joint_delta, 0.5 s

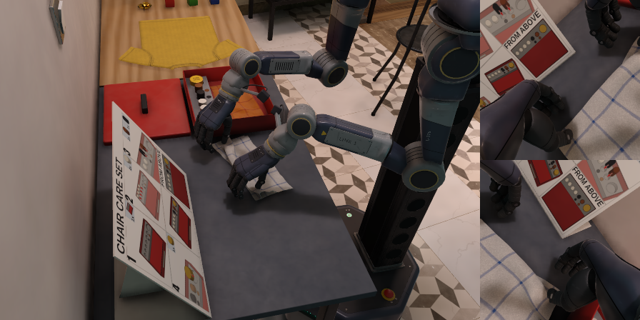R joints 6 11 -22 93 14 -68 -16, 485 -71 818, -1 0 -100, 86 51 -1, 35, tips 15 22 124, 21 72 126, 4 72 125, -13 73 122, -27 75 109. L joints -21 -2 -3 104 -16 -68 26, 431 94 807, 0 0 -100, -100 -1 0, 36, tips 15 -21 124, 21 -72 125, 4 -72 125, -12 -73 121, -28 -75 109. Torso joints 616. Base. Camera 631 851 1633, -16 -71 -69, -98 20 3

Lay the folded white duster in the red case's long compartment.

R500484500466499550489501t500499500i500500500r500500500l500500500 L501495500481497523507499t500500500i500500500r500500500l500501500 B500500500
